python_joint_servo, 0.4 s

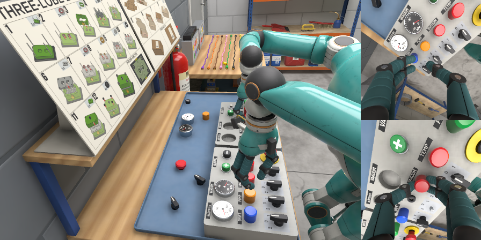R joints 111 51 -66 117 -83 95 61, 410 -55 905, -1 1 -100, -87 -49 1, 18, tips 0 -18 144, 12 18 145, -12 17 145. L joints 127 103 -83 120 -69 95 -97, 408 339 988, 0 0 -100, -79 -62 0, 21, tips 0 20 145, 12 -18 147, -12 -19 147. Torso joints 384. Base. Camera 460 786 1435, 20 -82 -54, -98 -19 -8
right.servo_j([1.933, 0.895, -1.148, 2.034, -1.445, 1.661, 1.064])
right.gripper.move(0.018)
right.move_thumb(0.000, -0.018, 0.144)
right.move_index(0.012, 0.018, 0.145)
right.move_middle(-0.012, 0.017, 0.145)
left.servo_j([2.214, 1.793, -1.450, 2.087, -1.201, 1.652, -1.693])
left.gripper.move(0.021)
left.move_thumb(0.000, 0.020, 0.145)
left.move_index(0.012, -0.018, 0.147)
left.move_middle(-0.012, -0.019, 0.147)
torso.move(0.384)
base.move(0.000, 0.000, 0.000)

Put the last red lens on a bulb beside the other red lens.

right.servo_j([1.946, 0.899, -1.137, 2.034, -1.423, 1.675, 1.066])
right.gripper.move(0.024)
right.move_thumb(0.000, -0.022, 0.144)
right.move_index(0.012, 0.022, 0.146)
right.move_middle(-0.012, 0.021, 0.146)
left.servo_j([2.216, 1.794, -1.448, 2.086, -1.200, 1.655, -1.692])
left.move_thumb(0.000, 0.019, 0.146)
left.move_index(0.012, -0.019, 0.147)
left.move_middle(-0.012, -0.018, 0.147)
